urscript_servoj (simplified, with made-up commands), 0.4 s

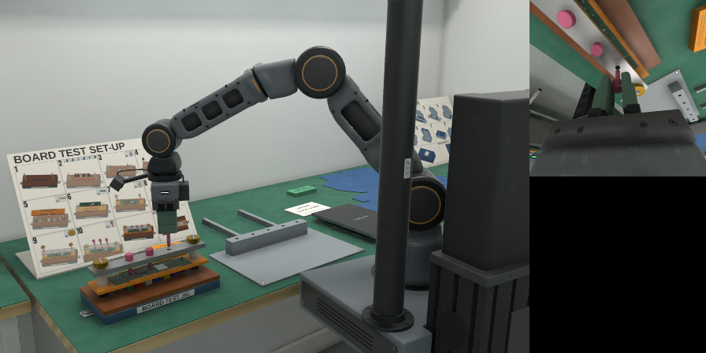R joints -56 32 87 0 61 -13, 341 422 944, 0 0 -100, 94 -35 0, 14. Torso joints 452. Base. Camera -693 756 1322, 85 -47 -25, -48 -88 -1
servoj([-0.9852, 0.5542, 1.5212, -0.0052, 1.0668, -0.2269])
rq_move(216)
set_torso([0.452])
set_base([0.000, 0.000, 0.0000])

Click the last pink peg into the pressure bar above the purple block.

servoj([-0.9813, 0.5676, 1.5194, 0.0005, 1.0623, -0.2334])
rq_move(237)
set_base([0.000, 0.000, -0.0002])
